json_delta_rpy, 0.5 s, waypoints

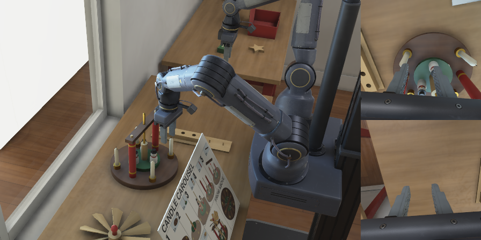R 362 -358 1011, 0 0 -100, 1 100 0, 36. L 465 111 906, 0 -1 -100, 26 97 -1, 42. Base. Camera 98 1337 1873, 21 -79 -57, -96 -29 4

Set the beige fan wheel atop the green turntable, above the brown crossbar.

{"right": {"position": {"x": 0.1, "y": -0.3, "z": -0.1}, "rotation": {"roll": -0.1, "pitch": 0.0, "yaw": -0.1}}, "left": {"position": {"x": 11.7, "y": 125.9, "z": 14.6}, "rotation": {"roll": 0.4, "pitch": 0.2, "yaw": 0.0}}, "base": {"forward": -0.2, "left": 0.2, "turn_left": 0.0}}
